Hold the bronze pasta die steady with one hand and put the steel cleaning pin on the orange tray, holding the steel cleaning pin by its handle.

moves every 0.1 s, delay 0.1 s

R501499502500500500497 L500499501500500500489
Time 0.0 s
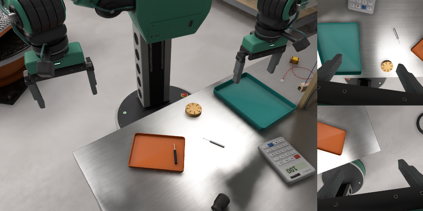C545 R449606360501600500408501460110e387542430 L569615394500600499408500462110e636575460

R507501506500498499500 L499501500500499500500
R517505512499494497497 L497504498499497499482
R528510519498490495500 L494508495499494498500
R536513525498487493497 L491511493499492498490
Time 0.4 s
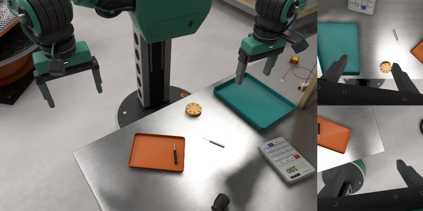C545 R454607363504600499411503455104e387543430 L568617393501600499409500459088e635575459

R541515527498486492500 L490514491498491498500
R543516528497485491496 L489516490498490498489
R544516529497485491500 L489517490498490498500
R544517530497485491497 L489518489498490497490
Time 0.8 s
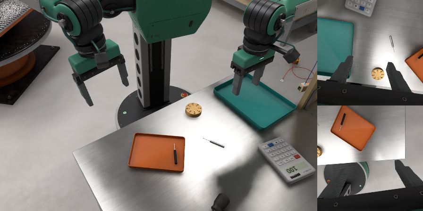C545 R472615375516599497424511436097e387545428 L564624389504600497416502446068e630577454

R544517529496485491500 L489517489497489497500
R544518529495485491497 L489518490497489498489
R543519529494485491500 L489518491497490498500
R543520528494485491497 L490518491497490498490e486506490
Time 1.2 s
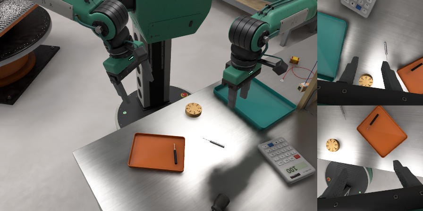C545 R491623387528596496441514420091e391545423 L558632384509599495426503433047e624579449

R543521528494485491500 L490519491497489498500e485505490
R542522528493486492500 L491519491497489498500
R541523527492486492500 L491519492497490498500
R541524527492486491500e538497476 L491519493497490498500
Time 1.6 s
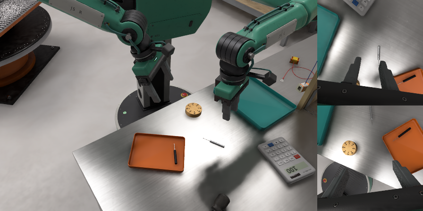C545 R508632399541591494462511408088e401543415 L554641379513599493438503422037e618582445

R539525526492486492500e536510472 L493518493497491498500
R537526525491487492500e536517470 L494516494497492498500
R531523521493489493500e531520473 L496512496497494499500
R524517517495492494500 L497509499498495500500
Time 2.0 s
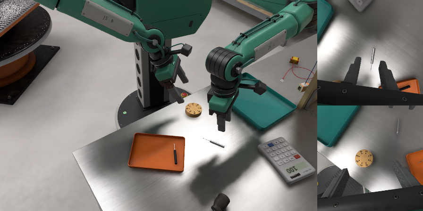C545 R525644409552585493482503402088e418545404 L551649376517598491449501414037e612586442

R514510510496496496500 L498505500499497500500
R505504505498498498500
hold
hold
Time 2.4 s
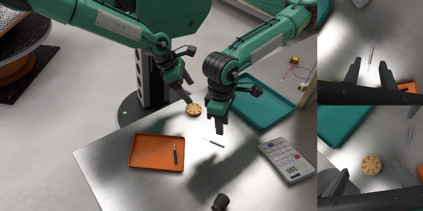C545 R529648413556582493488500401088e423552398 L550651375517598491452500412037e611587441

R501499501
hold
hold
R501499501 L501498502
hold
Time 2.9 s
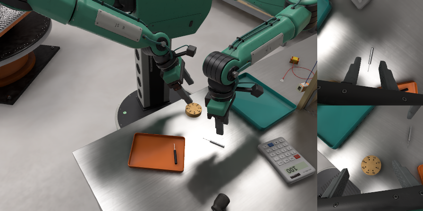C545 R529647413556582493488500401088e423552398 L550651375517598491452500412037e611587441

hold
hold
R500500502
R500505502e503504500 L500505501e499505499
R501514501e503512500 L501513501e499514499
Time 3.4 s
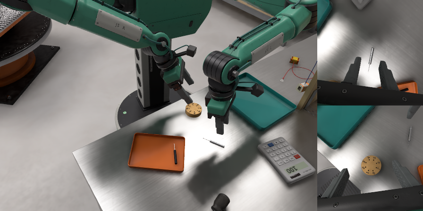C545 R530648413556582493488500401088e423552398 L550651375517598491452500412037e611587441

R501520501e502520500 L501519501e499521500
R500520501e501521500 L501519501e499522500
R500515501e501516500 L500515501e499518499
R501507502e502508500 L500507502e499510499
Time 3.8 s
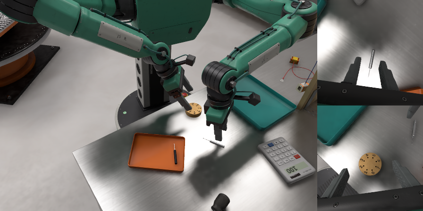C545 R530656413556582493488500401088e424559398 L550659375517598491452500412037e611594441

R501501502e502502500
Re502500499
hold
hold
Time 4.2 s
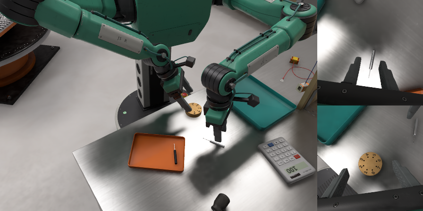C545 R530657413556582493488500401088e424561398 L550660375517598491452500412037e611596441

R504507501 L500507499
R507515501500500501500 L499513498
R510521500 L499518497
R511522500 L500519498
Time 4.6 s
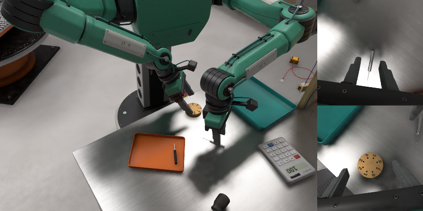C545 R532662413556583493488500401088e426564396 L550664374517598491452500412037e611598441

R509518501 L500516500
R506512501 L500510500
R503506501 L500505501
hold
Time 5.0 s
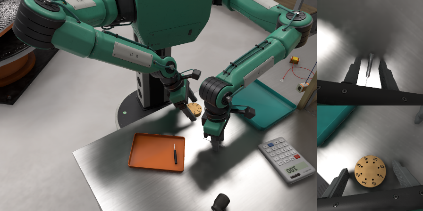C545 R535669412556583493488500401088e432572391 L550670374517598490452500412036e610602440

hold
R500499501500500500465
hold
hold
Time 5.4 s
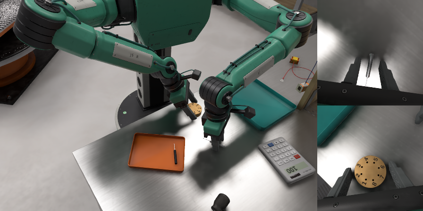C545 R535669413556583493488500401062e432572391 L550670374517598490452499412036e610603440

hold
hold
R500500501500500500492
hold
hold
L500500501
L500498501500500499464
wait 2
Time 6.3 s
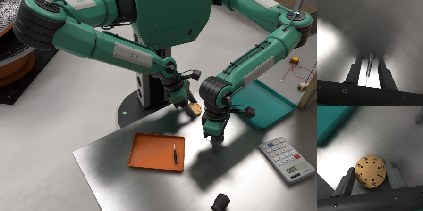C545 R535669413556583493488500401060e432572391 L550670374518598490452500412022e610603440

hold
L500496501
L499486501
L495475500500501500500
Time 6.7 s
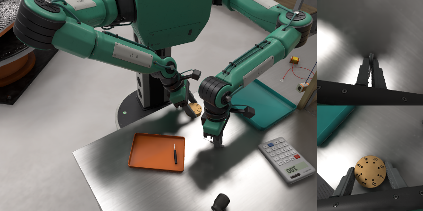C545 R535669413556583493488500401060e432572391 L550670374518598490452500412007e609602440

L481471498500504500500e485484495
L466473496500506500500
L455483495500507500500
L449493494500507500500
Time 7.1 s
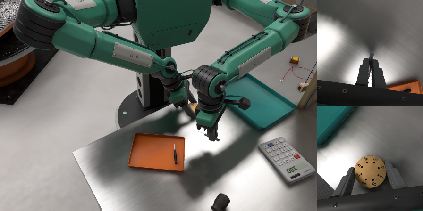C545 R535669413556583493488500401060e432572391 L541659372517598489448500415007e603596438

L448499494500507500500e453503488
L448500494500507501500e453502491
L450503494499507501500e453504493
L454506494499507500500
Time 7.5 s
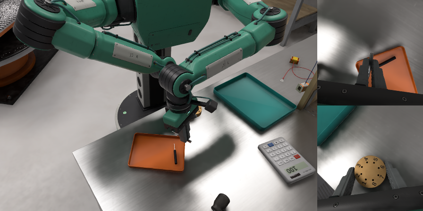C545 R535669413556583493488500401060e432572391 L519657369516598489439501421007e583596433

L466510496499506500500
L478511498499504500500
L490507500
hold
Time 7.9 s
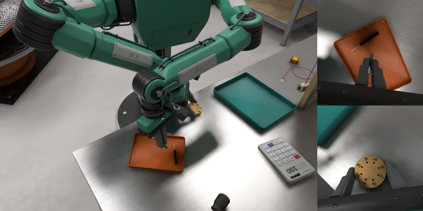C545 R535669412556583493488500401060e432572391 L503662367515598487432501426007e568600432

L501499501500500501500
hold
L501500501
L501506501
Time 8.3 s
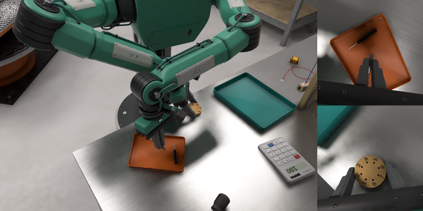C545 R535669412556583493488500401060e432572391 L502662367515598487432500427007e568601431

L501513501
L501514501
L501510502
L500505501
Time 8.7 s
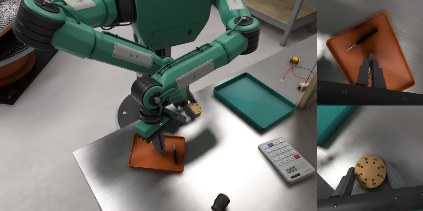C545 R535669412556583493488500401060e432572391 L502667367515598487432500427007e567603431

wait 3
L501499501500500500510
L501499501500500500509
hold
hold
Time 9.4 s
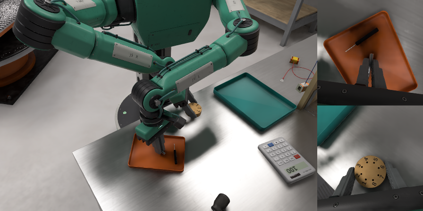C545 R535669412556583493488500401060e432572391 L502669367515598487432500427007e567604431

hold
hold
hold
hold
L500493502
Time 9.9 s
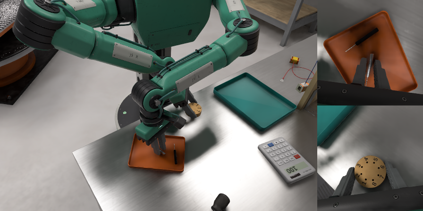C545 R535669412556583493488500401060e432572391 L502669367515598487432500427016e567604431

L500483501
R501500501500500500528 L501472501500500500513e500484501
L501463501e500478502
L501458501500500500529
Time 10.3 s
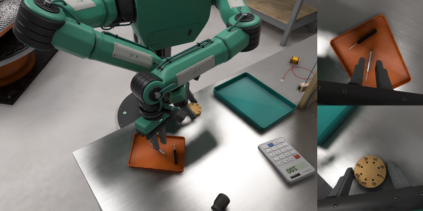C545 R535669412556583493488500401079e432572391 L502660367515598487432500427029e568600431

L501458501
R498494502 L501465501500500500523
R495486502 L501474501
R491477502500500500511e487480512 L500484502
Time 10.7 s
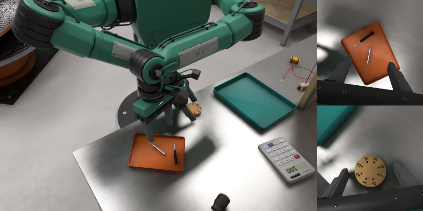C545 R534668413556583493488500401088e431572391 L502644367515598487432500427073e568592432

R488469503e483472518 L500493502
R487465503500500500519e482466522
R487466503e482466525
R489471503e482477521 L501499501
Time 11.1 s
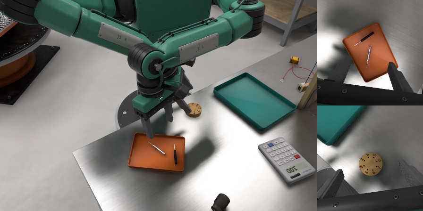C545 R529654413556583493488500401110e424560399 L502641367515598487432500427073e567590433

R492479502e481495512
R496487502e486504504
R498495501e494503501
Re500501499
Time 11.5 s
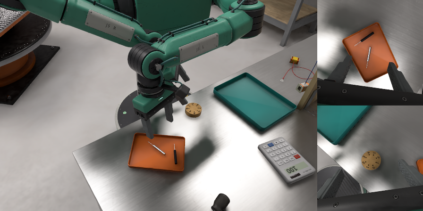C545 R526647414556583493488500401110e416555405 L502641367515598487432500427073e567590433

hold
hold
hold
hold
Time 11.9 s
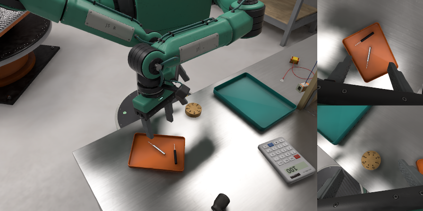C545 R526647414556583493488500401110e416555405 L502641367515598487432500427073e567590433

hold
hold
hold
hold
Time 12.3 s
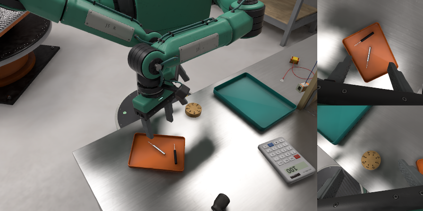C545 R526647414556583493488500401110e416555405 L502641367515598487432500427073e567590433

hold
hold
hold
hold
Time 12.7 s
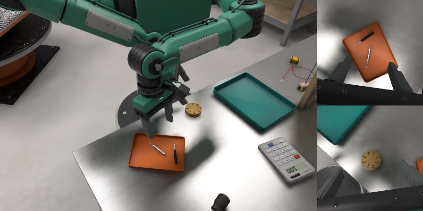C545 R526647414556583493488500401110e416555405 L502641367515598487432500427073e567590433

done
